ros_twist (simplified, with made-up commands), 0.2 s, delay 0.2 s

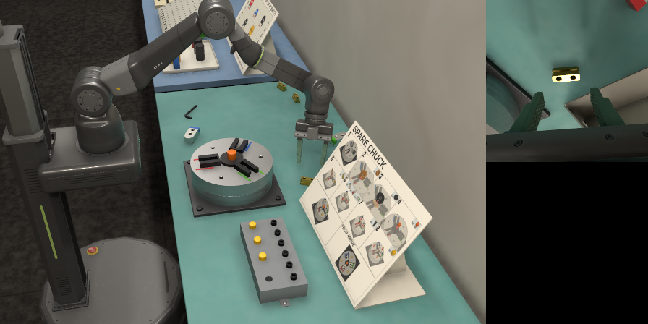R 693 -196 83, -13 -28 -95, 90 -43 0, 62. Base. Camera 230 -1480 1051, 15 80 -59, 98 -19 0

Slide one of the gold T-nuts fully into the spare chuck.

twist: {linear: {x: -0.007, y: -0.007, z: -0.097}, angular: {x: 0.00, y: 0.00, z: 0.00}}
gripper: {position: 0.062}
cmd_vel: {linear: {x: 0.000, y: 0.000}, angular: {z: 0.00}}
